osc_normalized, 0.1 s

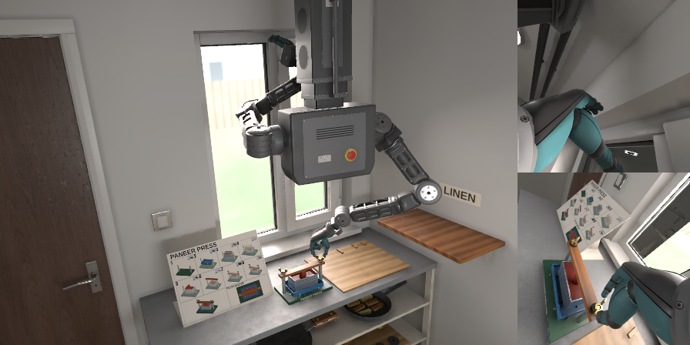R 111 -16 149, 0 -1 -100, 61 80 -1, 14, tips 11 27 124, 15 69 125, 6 43 73, -10 40 65. L 409 36 1068, 85 51 11, 35 -40 -85, 96, tips 15 12 123, 21 -106 124, 4 -106 125, -13 -107 122. Base. Camera -1219 576 982, 93 -23 -28, -26 -96 -7

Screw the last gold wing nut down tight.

[0.001, 0.002, 0.090, 0.002, 0.000, 0.008, 0.34, 0.001, -0.007, -0.002, 0.000, 0.000, 0.000, 0.000, 0.000, 0.000, 0.000, 0.000, 0.000, 0.000, 0.000, 0.000, 0.000, 0.000, 0.000, -1.00, 0.000, 0.000, 0.000, 0.000, 0.000, 0.000, 0.000, 0.000, 0.000, 0.000, 0.000, 0.000, 0.000, 0.000, 0.000]
